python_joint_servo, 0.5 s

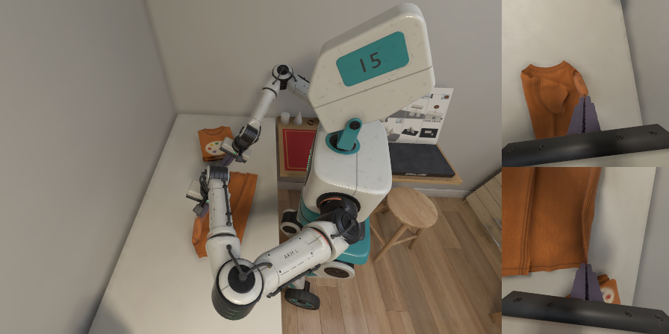R joints 105 27 -116 112 -116 64 -1, 516 -83 839, 48 4 -87, 87 7 49, 3. L joints 116 50 -111 118 86 -76 -18, 479 215 921, 33 2 -94, 94 8 33, 2. Torso joints 289. Base. Camera 197 559 1675, 17 -62 -77, -96 -29 1
right.servo_j([1.824, 0.470, -2.016, 1.952, -2.025, 1.119, -0.013])
right.gripper.move(0.003)
left.servo_j([2.027, 0.875, -1.932, 2.058, 1.501, -1.319, -0.314])
left.gripper.move(0.002)
torso.move(0.289)
base.move(0.000, 0.000, 0.000)

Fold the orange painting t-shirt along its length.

right.servo_j([1.814, 0.475, -2.061, 2.060, -2.199, 1.147, 0.150])
left.servo_j([1.994, 0.916, -1.953, 2.195, 1.453, -1.321, -0.212])
